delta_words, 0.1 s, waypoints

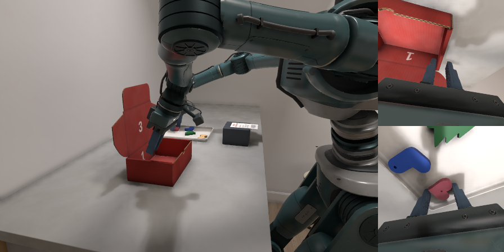R -69 344 1228, -18 98 9, -46 -1 -89, 48. L -102 247 666, -39 91 11, -27 0 -96, 22. Base. Camera 362, 0 27 96, 100 0 0

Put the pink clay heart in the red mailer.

R up 16 near 2 ccw 1 close 3 L left 5 up 4 near 7 tipaway 2 cw 7 tipleft 1 B500500500
